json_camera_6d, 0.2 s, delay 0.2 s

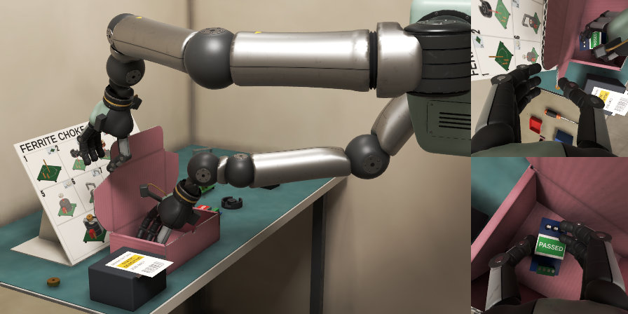R -199 204 1644, -56 76 33, -10 -46 88, 38, tips 0 -32 145, 23 25 146, 0 23 145, -23 35 147. L -286 6 1544, -29 79 54, 82 50 -28, 28, tips 0 23 145, 23 -22 147, 0 -22 147, -23 -22 147. Base. Camera 1530, 0 -96 -28
{"right": {"position": [-0.199, 0.204, 1.644], "rotation": [-0.820, -0.467, -0.332, -0.099, -0.456, 0.885], "gripper": 0.038, "thumb": [0.000, -0.032, 0.145], "index": [0.023, 0.025, 0.146], "middle": [0.000, 0.023, 0.145], "ring": [-0.023, 0.035, 0.147]}, "left": {"position": [-0.286, 0.006, 1.544], "rotation": [0.491, -0.357, 0.794, 0.820, 0.496, -0.284], "gripper": 0.028, "thumb": [0.000, 0.023, 0.145], "index": [0.023, -0.022, 0.147], "middle": [0.000, -0.022, 0.147], "ring": [-0.023, -0.022, 0.147]}, "base": [0.000, 0.000, 0.000]}

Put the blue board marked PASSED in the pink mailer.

{"right": {"position": [-0.198, 0.206, 1.646], "rotation": [-0.822, -0.464, -0.329, -0.099, -0.453, 0.886], "gripper": 0.064, "thumb": [0.000, -0.038, 0.145], "index": [0.023, 0.036, 0.147], "middle": [0.000, 0.042, 0.147], "ring": [-0.023, 0.039, 0.147]}, "left": {"position": [-0.287, 0.006, 1.544], "rotation": [0.491, -0.357, 0.795, 0.820, 0.496, -0.285], "gripper": 0.027, "thumb": [0.000, 0.023, 0.145], "index": [0.023, -0.022, 0.147], "middle": [0.000, -0.022, 0.147], "ring": [-0.023, -0.022, 0.147]}, "base": [0.000, 0.000, 0.000]}
